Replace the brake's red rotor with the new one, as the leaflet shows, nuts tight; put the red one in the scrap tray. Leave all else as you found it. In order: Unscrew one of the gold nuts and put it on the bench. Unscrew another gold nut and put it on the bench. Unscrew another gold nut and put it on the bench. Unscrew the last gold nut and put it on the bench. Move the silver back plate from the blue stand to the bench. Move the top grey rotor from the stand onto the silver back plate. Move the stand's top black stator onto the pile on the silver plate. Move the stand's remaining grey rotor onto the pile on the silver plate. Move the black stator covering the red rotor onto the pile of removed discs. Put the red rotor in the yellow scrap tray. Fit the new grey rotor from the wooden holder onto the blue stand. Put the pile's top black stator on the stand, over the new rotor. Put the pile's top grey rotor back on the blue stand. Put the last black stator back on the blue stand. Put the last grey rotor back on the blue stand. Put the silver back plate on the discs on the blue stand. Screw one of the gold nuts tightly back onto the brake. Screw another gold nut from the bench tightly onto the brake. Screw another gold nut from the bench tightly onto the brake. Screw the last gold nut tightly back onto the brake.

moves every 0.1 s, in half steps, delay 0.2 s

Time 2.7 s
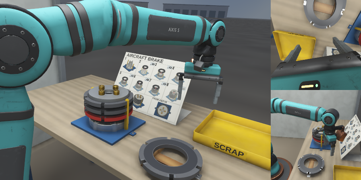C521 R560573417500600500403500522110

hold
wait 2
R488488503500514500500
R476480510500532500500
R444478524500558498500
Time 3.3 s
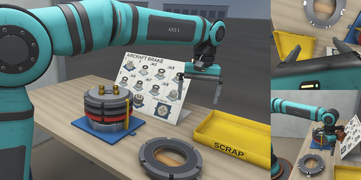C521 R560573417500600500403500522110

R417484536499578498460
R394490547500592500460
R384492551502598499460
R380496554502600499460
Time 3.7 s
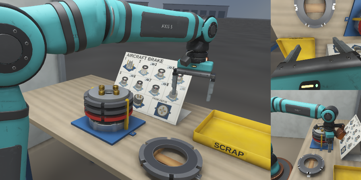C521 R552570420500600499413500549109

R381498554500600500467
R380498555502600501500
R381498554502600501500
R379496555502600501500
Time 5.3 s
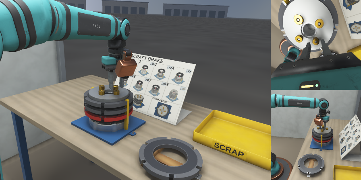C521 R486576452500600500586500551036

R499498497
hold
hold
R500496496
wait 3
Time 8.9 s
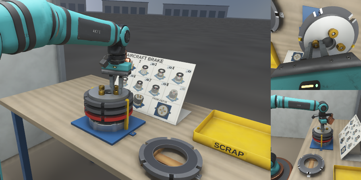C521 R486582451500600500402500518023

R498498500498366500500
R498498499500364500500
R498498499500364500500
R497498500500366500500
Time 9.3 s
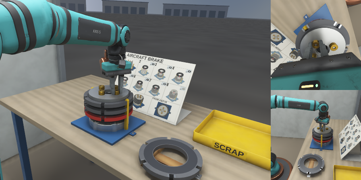C521 R487582451500600500419500441023

R497498499500366500500
R497498499500366500500
R498498498500364500500
R498498498500368500500
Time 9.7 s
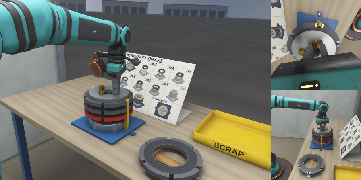C521 R487582451500600500487500401023

R496498499500402500500
R496498498500448500510
R497498498500518500508
R498498499500578500500
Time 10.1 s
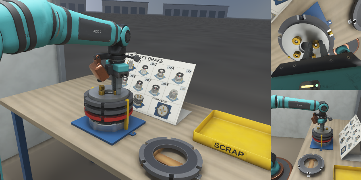C521 R487582451500600500560500420023

R500498497500618500500
R501498498500634500500
R499498497500636500500
R500498498500636500500
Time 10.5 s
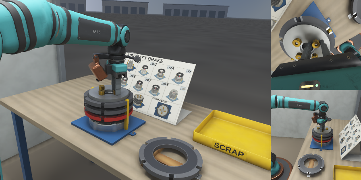C521 R486582451500600500534500406031

R498498498500636500500
R499498498500636500500
R499496498502636499500
R499496498502634499500
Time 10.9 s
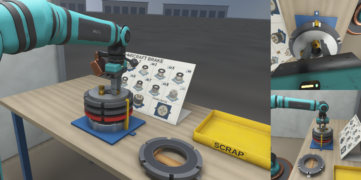C521 R486582451500600500454500411031

R498496499501634498500
R498498499500636500500
R499498498500636500500
R498498498500636500500
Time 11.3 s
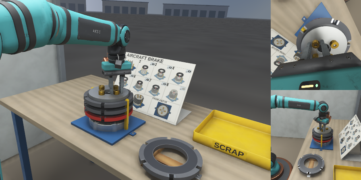C521 R486582451500600500404500472031

R500498498500636500500
R499498498500636500500
R499498498500636500500
R499498499500634500500
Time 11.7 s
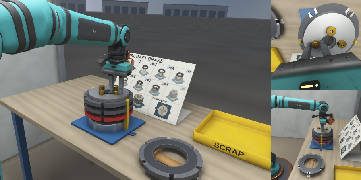C521 R486582451500600500414500551031

R498498499500634500500
R498498499498634499500
R498498498498636500500
R498498498500636500500
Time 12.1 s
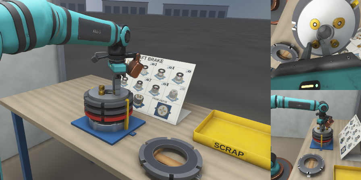C521 R486582451500600500478500598031

R500498498500634500500
R499496498500604500500
R499496498499560498500
hold
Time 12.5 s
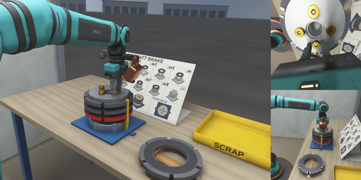C521 R486582451500600500556500583031

R499498499
hold
R498498499500498500469
R498498499500466500500
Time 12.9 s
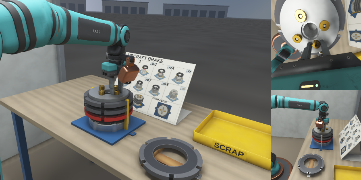C521 R486582451500600500576500565031

R500498497500422500500
R500498497500384500500
R499498498500368500500
R499498498500366500500
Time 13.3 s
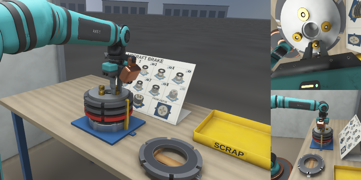C521 R486582451500600500563500577023

R499498498500366500500
R500498498500364500500
R500498498500364500500
R498496499500364500500
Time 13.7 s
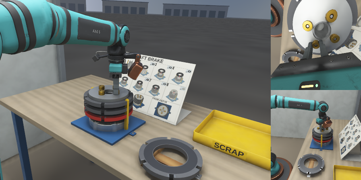C521 R486582451500600500489500599023

R498496499500364500500
R499496499500364500500
R499498498500364500500
R498498501500364500500
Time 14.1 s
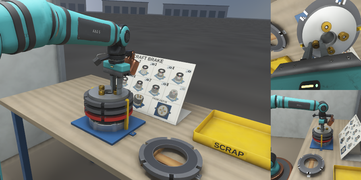C521 R486582451500600500420500560023

R498498500500364500500
R498498500500364500500
R498498500500364500500
R498498499500364500500
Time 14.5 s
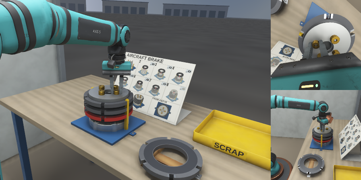C521 R487582451500600500402500482023

R497498501500364500500
R497498500500366500500
R497498499500366500500
R496498500500364500500
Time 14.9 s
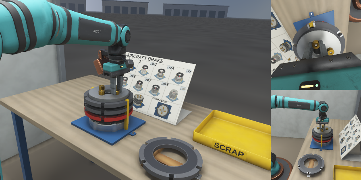C521 R487582451500600500445500416023

R496498499500364500500
R496498498500364500500
R496498499500392500500
R496498498500436500510
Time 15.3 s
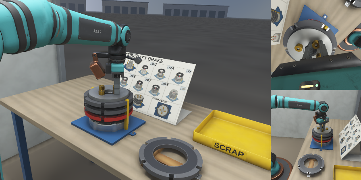C521 R487582451500600500523500403023

R497498498500504500508
R497496497500568500500
R498496499500612500500
R498496499500632500500
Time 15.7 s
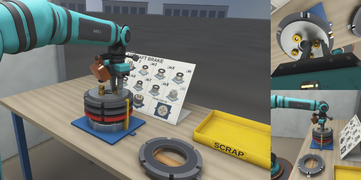C521 R486582451500600500564500423032

R499498497500636500500
R500498498500636500500
R500498498500636498500
R500498498500636500500
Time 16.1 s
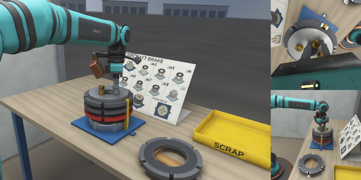C521 R486581451500600500498500400031

R499498498502636499500
R499498498502636499500
R499498499501636499500
R498498499500634500500
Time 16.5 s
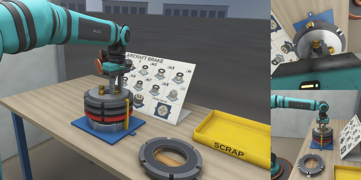C521 R486582451500600500425500433031

R499498497500634500500
R498496498500634500500
R498498498500636500500
R499498498500636500500
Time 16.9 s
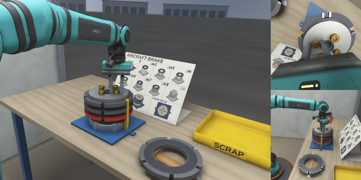C521 R486582451500600500400500508031

R499498498500636500500
R499498498500636500500
R498496499501636498500
R499498497501636498500
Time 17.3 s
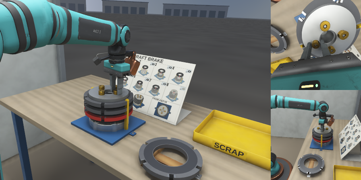C521 R486582451500600500438500578031

R499498498498636499500
R498498498498636500500
R500498500500636500500
R499496498500610500500
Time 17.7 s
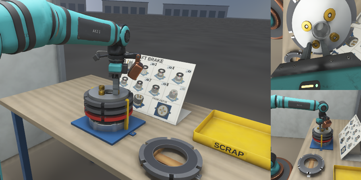C521 R486582451500600500515500599031

R499496498500568500500
R499498499500502500469
R499498499500438500500
R499498499500392500500
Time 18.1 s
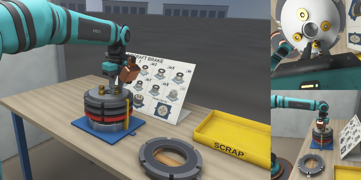C521 R486581451500600500574500568031

R499496498500370500500
R499498498500366500500
R499498498500364500500
R500498498500364500500
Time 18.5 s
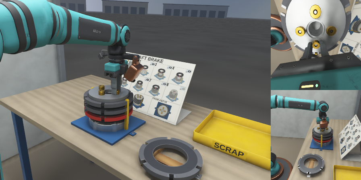C521 R486581451500600500533500594025

R500498498500364500500
R498498499500364500500
R498498499500364500500
R498498499500364500500
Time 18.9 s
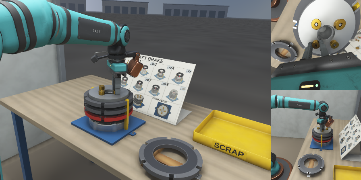C521 R486581451500600500454500589025

R499498498500364500500
R498498501500364500500
R498498501500364500500
R498498500500364500500
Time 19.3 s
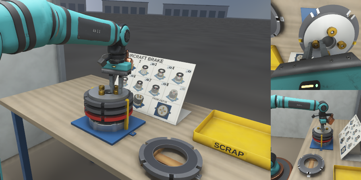C521 R486581451500600500404500527025

R498498500500364500500
R498498499500364500500
R497498501500366500500
R497498500500366500500
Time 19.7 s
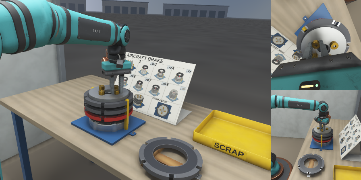C521 R487581451500600500414500448025

R497498500500364500500
R496498500500364500500
R496498499500364500500
R496498498500364500500
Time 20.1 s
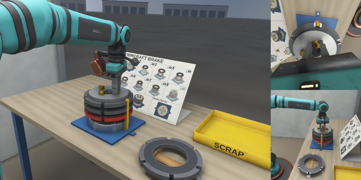C521 R487581451500600500479500402025

R496498497500384500500
R496498498500428500500
hold
hold
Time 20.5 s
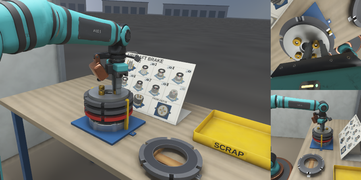C521 R487581451500600501548501412025

hold
R497498497500544500510
R497498497500590500506
R497498498498626499500
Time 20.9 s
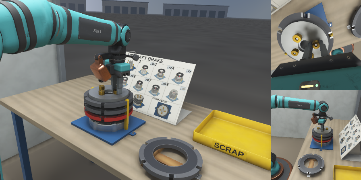C521 R487581451500600500566501425025

R498498499500634500500
R498498499500634500500
R500498498500634500500
R500496498500634500500
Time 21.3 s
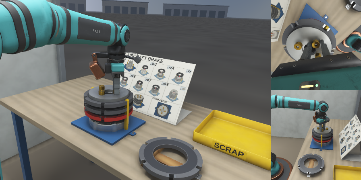C521 R486581451500600500510500401031

R499498498500634500500
R499498498502634499500
R497498497502632499500
R500496497501632498500
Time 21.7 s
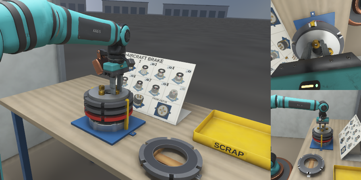C521 R486581451500600500443500418031

R499496497500634500500
R499498498500634500500
R498498498500634500500
R498498498500634500500
